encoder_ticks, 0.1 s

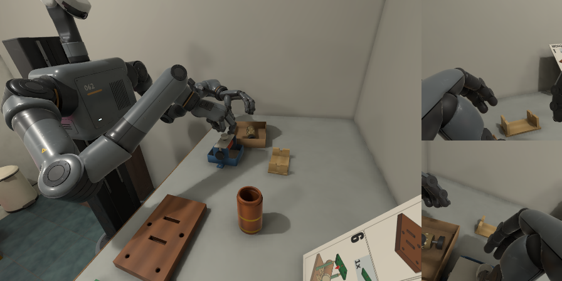R joints 50 34 -38 112 -150 86 -105, 546 46 920, 14 34 -93, 99 -14 10, 26, tips 17 25 123, 25 67 125, 6 69 125, -14 43 57. L joints 2 28 -6 128 41 -47 29, 579 159 931, 38 -63 -67, -87 -1 -49, 50, tips 16 -13 123, 27 -80 125, 6 -80 125, -16 -80 121. Torso joints 555. Base. Camera 733 -526 1204, -34 81 -48, 94 33 -11
2617,2434,1618,3323,342,3029,849,26,17,25,123,25,67,125,6,69,125,-14,43,57,2076,2370,1985,3509,2516,1510,2380,50,16,-13,123,27,-80,125,6,-80,125,-16,-80,121,555,0,0,2048

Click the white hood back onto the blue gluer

2561,2492,1696,3351,415,2935,831,55,17,8,123,27,84,125,6,85,125,-14,42,62,2077,2370,1984,3510,2514,1509,2382,50,17,-13,123,27,-80,125,6,-80,124,-16,-80,121,555,0,0,2048
